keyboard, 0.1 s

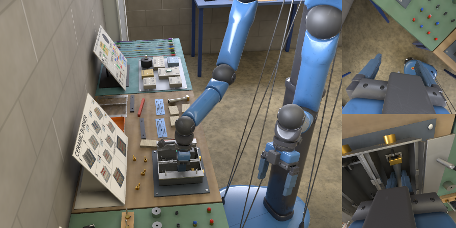R 19 991 1042, -8 99 -10, 8 -10 -99, 17. L 307 791 779, -15 96 -25, -54 14 83, 94. Base. Camera 1841, -1 56 83, 100 2 0

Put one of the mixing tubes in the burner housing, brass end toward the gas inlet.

R> f1 x17
